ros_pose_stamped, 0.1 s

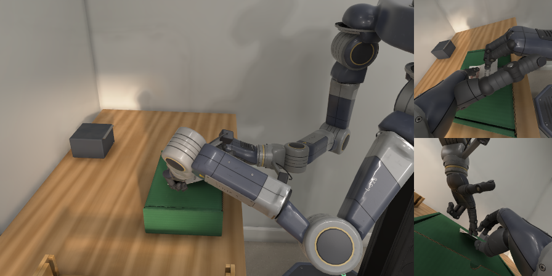R 488 27 116, 81 0 -59, 59 0 81, 19, tips 16 29 125, 23 63 125, 6 62 125, -10 41 65, -21 39 60. L 511 103 89, -26 -10 -96, -49 87 4, 96, tips 123 -11 37, 30 -133 108, 8 -134 117, -9 -33 67, -19 -34 62. Base. Camera 458 761 608, 4 -87 -48, -100 -5 2
right_pose: {position: {x: 0.4885, y: 0.0265, z: 0.1160}, orientation: {x: 0.629, y: 0.632, z: 0.322, w: 0.320}}
right_gripper: {position: 0.0189}
right_thumb: {thumb_x: 0.0159, thumb_y: 0.0286, thumb_z: 0.1248}
right_index: {index_x: 0.0235, index_y: 0.0627, index_z: 0.1252}
right_middle: {middle_x: 0.0059, middle_y: 0.0623, middle_z: 0.1248}
right_ring: {ring_x: -0.0098, ring_y: 0.0406, ring_z: 0.0655}
right_little: {little_x: -0.0214, little_y: 0.0388, little_z: 0.0597}
left_pose: {position: {x: 0.5109, y: 0.1033, z: 0.0893}, orientation: {x: 0.255, y: -0.956, z: 0.017, w: 0.143}}
left_gripper: {position: 0.0960}
left_thumb: {thumb_x: 0.1235, thumb_y: -0.0113, thumb_z: 0.0369}
left_index: {index_x: 0.0297, index_y: -0.1334, index_z: 0.1078}
left_middle: {middle_x: 0.0081, middle_y: -0.1338, middle_z: 0.1167}
left_ring: {ring_x: -0.0089, ring_y: -0.0332, ring_z: 0.0674}
left_little: {little_x: -0.0194, little_y: -0.0337, little_z: 0.0620}
base: {forward: 0.0000, left: 0.0000, turn_left: 0.000}

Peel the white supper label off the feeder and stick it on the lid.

right_pose: {position: {x: 0.4660, y: 0.0250, z: 0.1211}, orientation: {x: 0.631, y: 0.641, z: 0.309, w: 0.308}}
right_gripper: {position: 0.0176}
right_thumb: {thumb_x: 0.0152, thumb_y: 0.0303, thumb_z: 0.1247}
right_index: {index_x: 0.0234, index_y: 0.0619, index_z: 0.1254}
right_middle: {middle_x: 0.0058, middle_y: 0.0624, middle_z: 0.1248}
right_ring: {ring_x: -0.0099, ring_y: 0.0399, ring_z: 0.0658}
right_little: {little_x: -0.0212, little_y: 0.0389, little_z: 0.0598}
left_pose: {position: {x: 0.5103, y: 0.1056, z: 0.0824}, orientation: {x: 0.262, y: -0.953, z: -0.004, w: 0.152}}
left_gripper: {position: 0.0933}
left_thumb: {thumb_x: 0.1235, thumb_y: -0.0113, thumb_z: 0.0368}
left_index: {index_x: 0.0296, index_y: -0.1349, index_z: 0.1059}
left_middle: {middle_x: -0.0009, middle_y: -0.1278, middle_z: 0.1217}
left_ring: {ring_x: -0.0090, ring_y: -0.0330, ring_z: 0.0671}
left_little: {little_x: -0.0191, little_y: -0.0333, little_z: 0.0623}
base: {forward: -0.0001, left: 0.0001, turn_left: 0.000}
